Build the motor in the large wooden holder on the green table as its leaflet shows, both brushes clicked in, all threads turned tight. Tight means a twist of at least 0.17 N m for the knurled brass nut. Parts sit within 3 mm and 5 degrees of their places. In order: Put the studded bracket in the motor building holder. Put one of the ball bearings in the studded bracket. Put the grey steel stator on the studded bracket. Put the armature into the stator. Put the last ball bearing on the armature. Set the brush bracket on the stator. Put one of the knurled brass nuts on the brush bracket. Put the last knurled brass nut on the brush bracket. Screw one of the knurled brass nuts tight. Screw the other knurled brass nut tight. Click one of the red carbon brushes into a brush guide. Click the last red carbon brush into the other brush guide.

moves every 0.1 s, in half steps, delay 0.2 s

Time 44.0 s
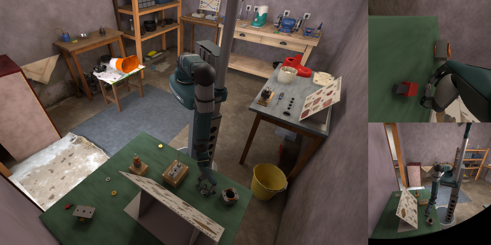C541 R526717366460577450578501438008t518530606i518562607m506544573e520587424

Rt500503499m500500497
R500502500m500500497
R500494500
R500480500i501495498m500500497
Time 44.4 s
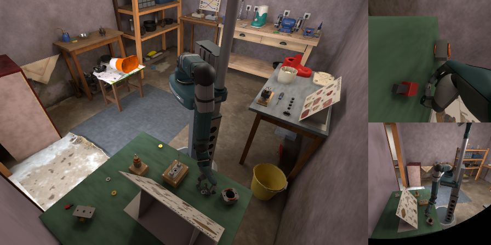C541 R526717366460577450578501438007t517530607i518562608m506544569e520587424

R494466500m500500497
R484458500498502501500t500501498i501497498
R463452502500508500500m500501500
R440444502500512500500t500501499m500500502
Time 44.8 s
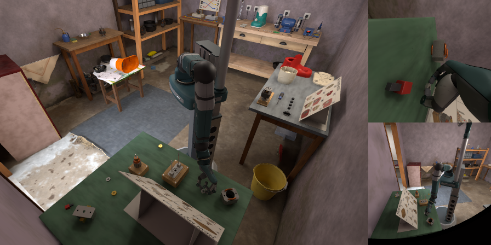C541 R526714366460577450578501438007t518530607i518562608m506544566e519584425

R425436506500516500500
R418428510500516500500
R420422518500516500500
R426414526501516502500
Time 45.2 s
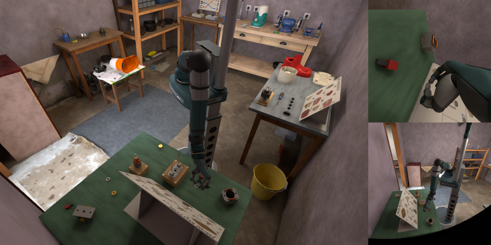C541 R513700367456577454572500431008t518530607i518562608m506544567e510569430

R437414542501512502500t499502498i500496498
R449418557501510502500m500500499
R460430567502508499500t500503498i501495498m500501498
R471450568502508499500m500500497
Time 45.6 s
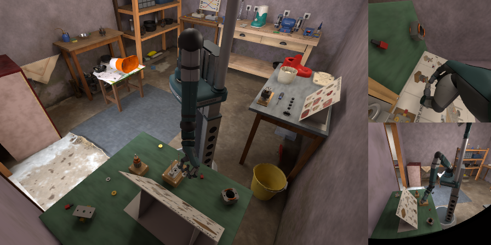C541 R501685372452577458566501425008t518530607i518562608m506544567e505557438

R478478558m500501497
R485502535
R488526518500502500500
R489548507500502500500t499501499i500497499m500500501
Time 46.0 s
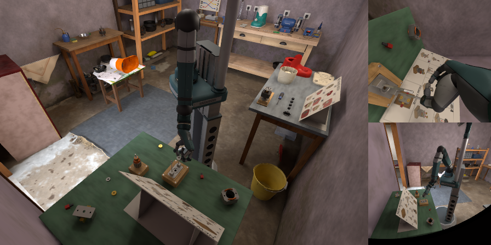C541 R495674386450577461562501422008t518530607i518562608m507544564e502545449

R491564505500502500500m500499503
R490570503500502500500
R490570503500502500500m500499503
R492568502500502500500
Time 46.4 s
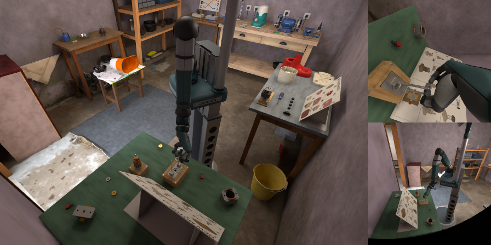C541 R493683389449577462561501421008t518530607i518562608m506545564e500552442

R493562504
R495552504
R497534503500500500500
R499516502
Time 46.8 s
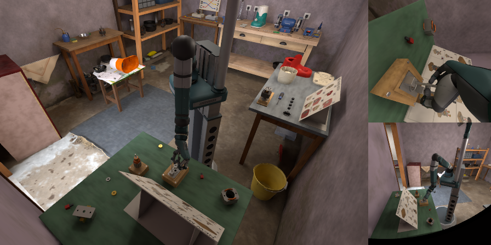C541 R491699389448577463560501420007t518530607i518562608m506544567e498568430

hold
hold
hold
R500504500i501496498
